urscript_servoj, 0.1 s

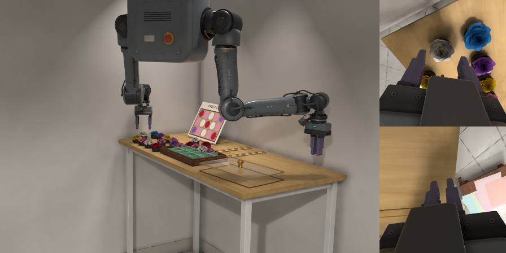R joints -6 2 54 102 30 -102 -68, 201 -590 887, 0 0 -100, -28 -96 0, 16. L joints 11 6 34 81 -24 -93 19, 442 471 852, 0 0 -100, 48 -88 0, 60. Torso joints 553. Base. Camera -1684 -1130 1299, 84 51 -16, 52 -85 1
servoj([-0.0987, 0.0387, 0.9508, 1.7795, 0.5321, -1.7790, -1.1878]) # right
rq_move(212) # right
servoj([0.1945, 0.1008, 0.5907, 1.4072, -0.4192, -1.6309, 0.3246]) # left
rq_move(93) # left
set_torso([0.553])
set_base([0.000, 0.000, 0.0000])

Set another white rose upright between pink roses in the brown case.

servoj([0.1900, 0.1092, 0.5828, 1.3815, -0.4147, -1.6041, 0.3268]) # left
rq_move(101) # left
